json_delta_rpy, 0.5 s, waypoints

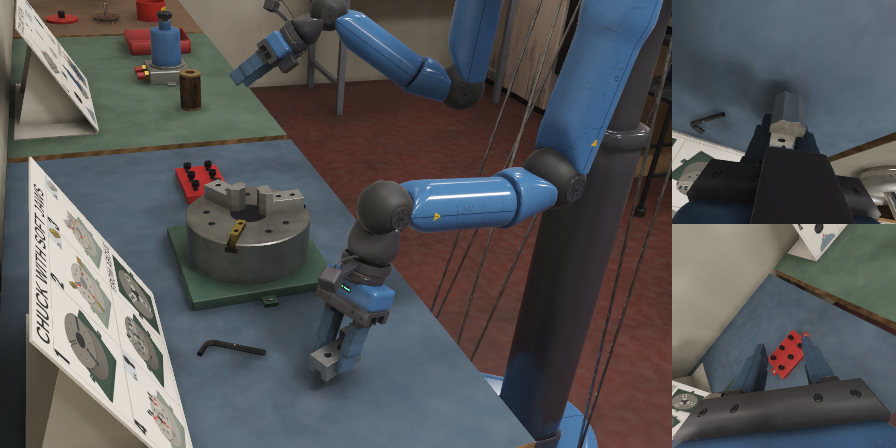R 529 -336 229, 74 -19 -64, -49 -81 -32, 48. L 524 345 43, 30 15 -94, -46 89 0, 34. Base. Camera 783 1073 685, -28 -83 -49, -95 29 6

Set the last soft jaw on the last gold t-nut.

{"right": {"position": {"x": -0.8, "y": -0.9, "z": 0.1}, "rotation": {"roll": 0.1, "pitch": 0.0, "yaw": 0.0}}, "left": {"position": {"x": 51.1, "y": -165.4, "z": 80.1}, "rotation": {"roll": -0.1, "pitch": 0.7, "yaw": 21.9}, "grip": 0.00}, "base": {"forward": 0.0, "left": 0.1, "turn_left": 0.0}}
